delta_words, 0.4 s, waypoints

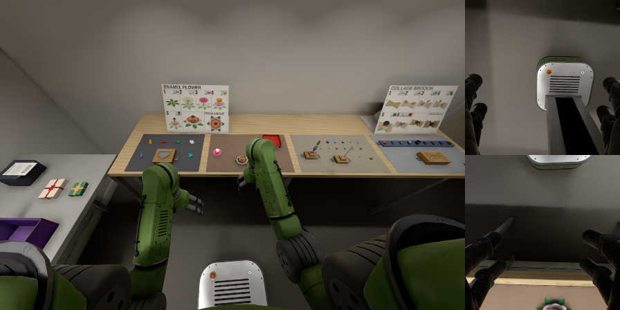R 92 638 332, 0 100 0, -100 0 -5, 88, tips 18 -52 147, 18 52 146, -18 52 146, -18 -52 146. L -201 630 225, 0 100 0, 100 0 6, 126, tips 18 74 147, 18 -74 147, -18 -74 147, -18 74 147. Base. Camera 734, 0 78 63, 100 0 0

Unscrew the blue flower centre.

R down 1 away 1 tipaway 0 open 1t500500500i500500500m500500500r500500500 L away 1 B597511500
